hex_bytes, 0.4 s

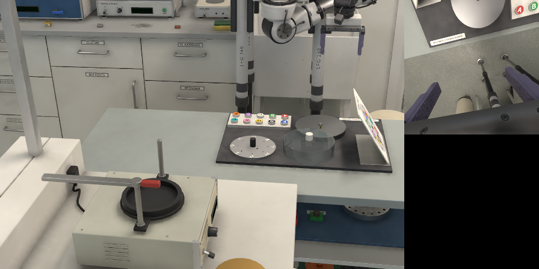R 442 676 1852, 0 100 0, -99 0 17, 110. Camera 909, -2 47 88, 100 4 0

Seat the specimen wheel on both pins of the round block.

8DC7B07E681C8047AB000
